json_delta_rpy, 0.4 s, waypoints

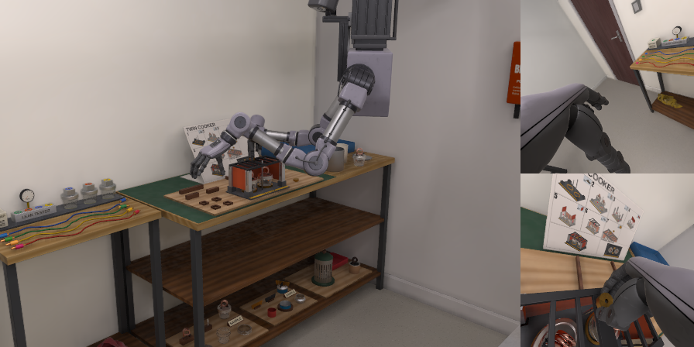R 555 -381 182, 0 0 -100, 26 -96 0, 22, tips 15 27 124, 22 63 125, 5 64 125, -12 43 55, -28 41 50. L 578 428 328, 12 -2 -99, -83 -55 -9, 96, tips 15 12 123, 26 -105 124, 5 -106 125, -16 -106 122, -40 -102 103. Base. Camera 76 2350 897, 15 -95 -28, -99 -16 0

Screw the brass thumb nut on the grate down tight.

{"right": {"position": {"x": -1.0, "y": -0.9, "z": 0.0}, "rotation": {"roll": -0.2, "pitch": 0.3, "yaw": -24.8}, "grip": 0.08, "thumb": {"thumb_x": 5.0, "thumb_y": 40.2, "thumb_z": -19.0}, "index": {"index_x": -2.0, "index_y": -22.4, "index_z": -9.2}, "middle": {"middle_x": 0.0, "middle_y": -19.7, "middle_z": -10.1}, "ring": {"ring_x": 0.2, "ring_y": -0.4, "ring_z": 0.4}, "little": {"little_x": 0.3, "little_y": -0.4, "little_z": 0.4}}, "left": {"position": {"x": -0.9, "y": -0.3, "z": -0.8}, "rotation": {"roll": -0.1, "pitch": 0.0, "yaw": 0.0}, "thumb": {"thumb_x": -0.1, "thumb_y": 0.0, "thumb_z": 0.0}}, "base": {"forward": 0.3, "left": -0.1, "turn_left": 0.0}}
